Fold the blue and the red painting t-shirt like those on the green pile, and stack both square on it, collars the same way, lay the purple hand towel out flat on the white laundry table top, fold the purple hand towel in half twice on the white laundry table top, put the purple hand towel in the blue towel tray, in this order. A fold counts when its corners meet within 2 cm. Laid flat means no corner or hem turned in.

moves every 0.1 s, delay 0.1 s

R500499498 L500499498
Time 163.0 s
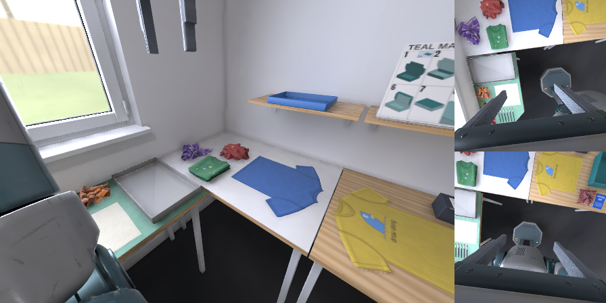C528 R549484287500600500578500437128e575459217 L468496356500600500578500437128e414470306 E539528

B502502500
B507506500
B515512500
B522519500
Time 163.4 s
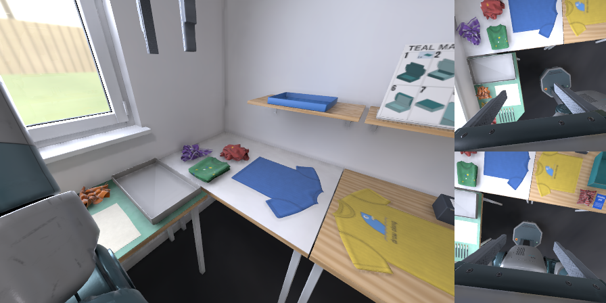C528 R549483287500600500578500437128e575459218 L468495356500600500578500437128e414470306 E539528

B529525501
B535530501
B541534501
B545538500
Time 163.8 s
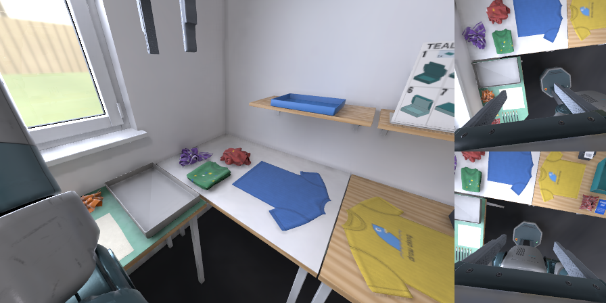C528 R550484287500600500578500437128e575459216 L468496356500600500578500437128e414470304 E539528

B549541501
B551543501
B553545501
B554546501
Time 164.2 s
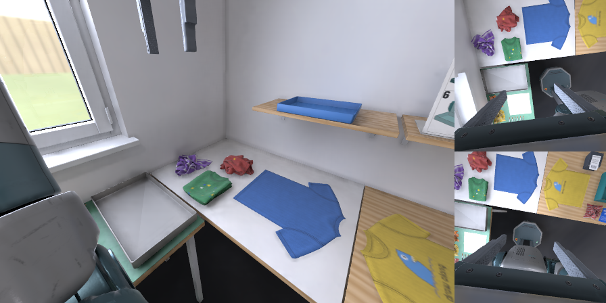C528 R549484287500600500578500437128e575459214 L468496356500600500578500437128e414470303 E539528

B554545501
B552544501
B550542500
B546539500
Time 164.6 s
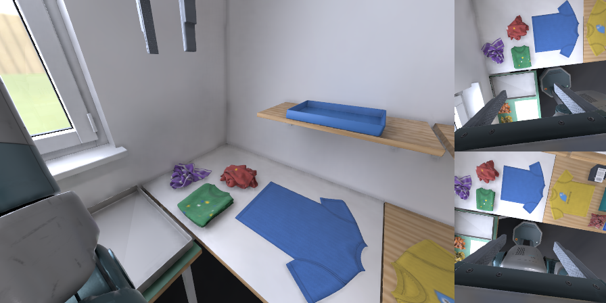C528 R549484287500600500578500437128e575459214 L468496356500600500578500437128e414470302 E539528

B542535501
B536531501
B531526500
B524520500
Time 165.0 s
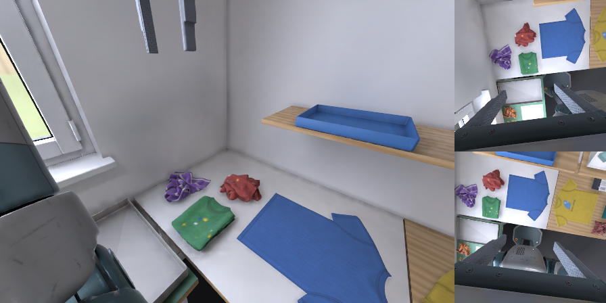C528 R549484286500600500578500437128e575459214 L468496356500600499578500437128e414470303 E539528

B517514501
B509508500
hold
hold
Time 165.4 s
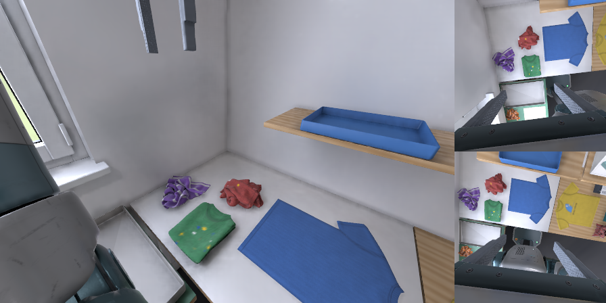C528 R549484286500600500578500437128e575459216 L468496355500600499578500437128e413469304 E539528

hold
hold
hold
hold
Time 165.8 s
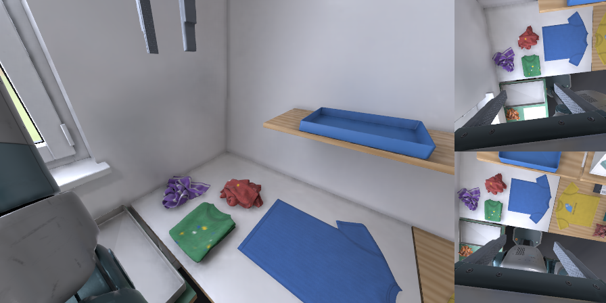C528 R549484287500600500578500437128e575459218 L468495356500600500578500437128e414470306 E539528

hold
hold
R500499497 L500498497 E499501
E486516
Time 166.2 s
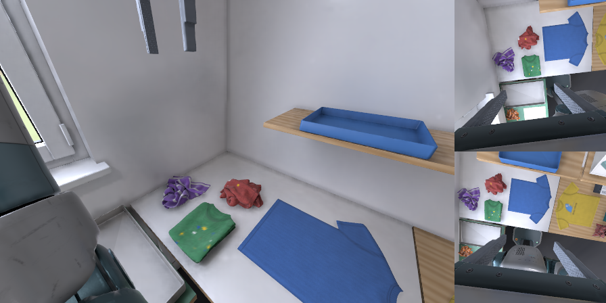C528 R549484287500600500578500437128e575459218 L468496356500600500578500437128e414470306 E539528

E462544
E436572
E424587
E431578
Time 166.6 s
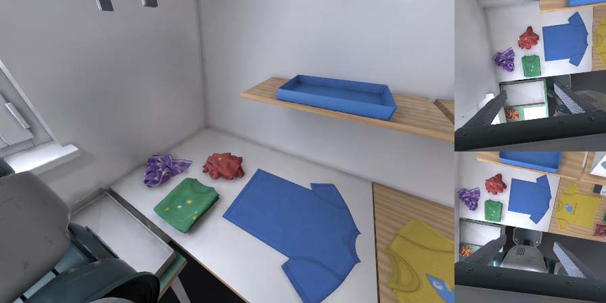C539 R539479296500600500587500451128e576454232 L447491350500600500587500451128e402465292 E530539

L501499497 E455552
hold
hold
hold
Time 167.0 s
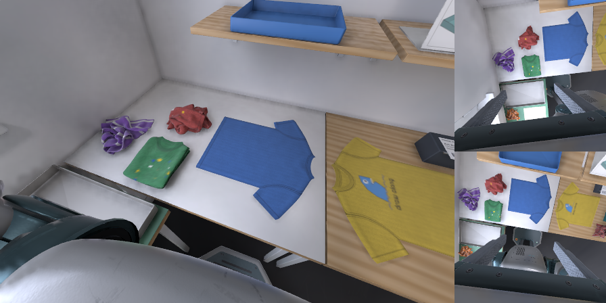C552 R525475304500600500595500469128e573450249 L424487340500600500595500469128e391461274 E518552

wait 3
L501498498
R501496498e500497501 L501495498e501497502
R501491498e500492501 L501490498e501491502
R501483498e500484501 L501483498e500484501
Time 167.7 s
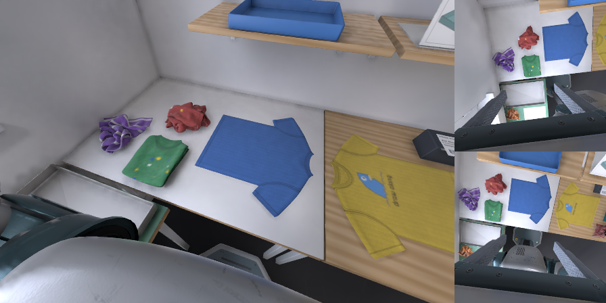C552 R524475304500600500595500469128e573450249 L424486340500600500595500470128e391461273 E518552

R501477498e499478502 L501477498e500478501
R501470498e498475503 L501471498e502474502
R501467498e492472499 L501467498e504472503
R501468498e493472498 L501468499e503472503
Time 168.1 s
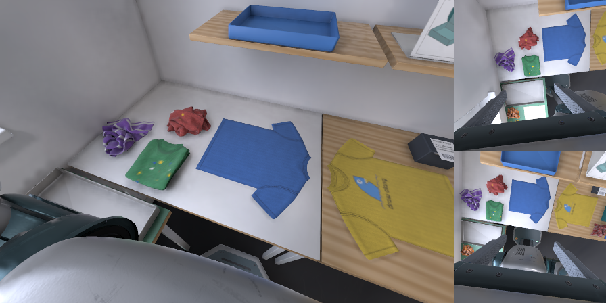C552 R524474304500600500595500470128e573451249 L424486340500600500595500470128e391462273 E518552

R501471498e495472499 L501470499e502473502
R501473498e498473500 L501472498e501473502
R501474498e501474503 L501473498e500474501
R501473498e500474502 L501473498e500474501
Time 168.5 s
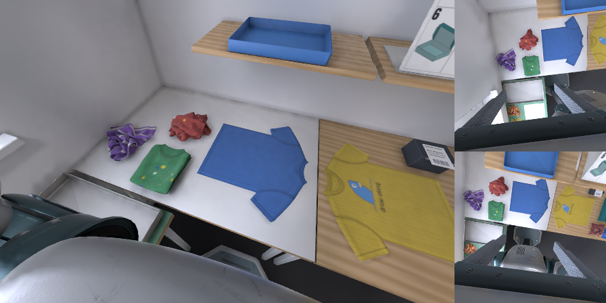C552 R524473304500600500595500470128e572450249 L424485340500600500595500470128e392461274 E518552

R501473498e498473501 L501472498e500474502
R501473498e500474502 L501473498e500474502
R501473498e500474502 L500473498e500474502
R501473498e500474502 L500473498e500473501
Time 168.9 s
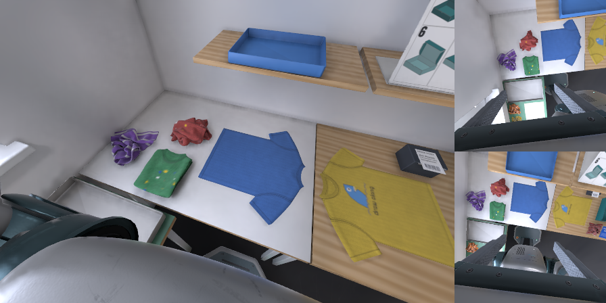C552 R524473304500600500595500470128e571450248 L424485340500600500595500470128e392461274 E518552

R501474498e501474503 L501473499e500473501
R501473498e500474502 L501472499e501473501
R501473498e499474502 L501472498e501473502
R501473498e498474501 L501472498e501474502
